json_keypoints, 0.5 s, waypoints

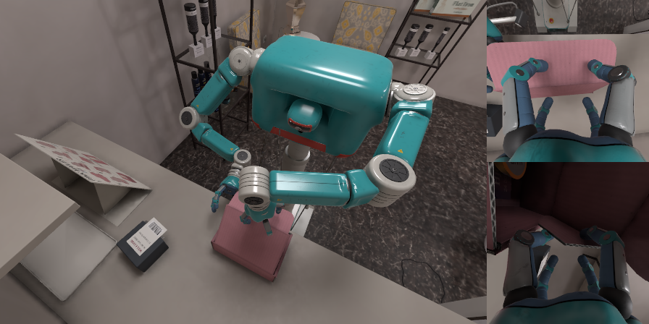R 472 -129 985, 98 15 -12, 17 -44 88, 53, tips 0 -33 123, 32 0 123, 0 33 123, -33 0 123. L 463 16 1070, -19 10 -98, -68 71 20, 79, tips 0 46 123, 46 0 123, 0 -46 123, -46 0 123. Base. Camera 747 93 1696, -55 -28 -79, -47 88 1
{"right": {"points": [354.0, -147.2, 998.8, 465.6, -113.0, 952.9, 478.0, -144.7, 1017.0], "thumb": [0.0, -33.2, 122.8], "index": [32.2, 0.0, 122.9], "middle": [0.0, 32.8, 123.2], "ring": [-32.6, 0.0, 123.2]}, "left": {"points": [485.3, 4.1, 1187.7, 429.5, 51.3, 1080.5, 496.3, -18.8, 1060.5], "thumb": [0.0, 46.1, 123.3], "index": [45.5, 0.0, 122.7], "middle": [0.0, -46.2, 123.2], "ring": [-45.8, 0.0, 123.0]}, "base": [0.0, 0.0, 0.000]}

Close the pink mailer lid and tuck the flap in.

{"right": {"points": [351.9, -147.2, 1002.0, 462.1, -114.2, 945.9, 476.8, -141.4, 1029.2], "thumb": [0.0, -43.6, 123.8], "index": [38.3, 0.0, 122.9], "middle": [0.0, 39.8, 123.2], "ring": [-39.5, 0.0, 123.2]}, "left": {"points": [451.7, -6.9, 1166.8, 411.6, 39.7, 1052.5, 481.7, -29.3, 1042.5], "thumb": [0.0, 46.4, 123.5], "index": [45.3, 0.0, 122.9], "middle": [0.0, -46.5, 123.2], "ring": [-46.1, 0.0, 123.0]}}
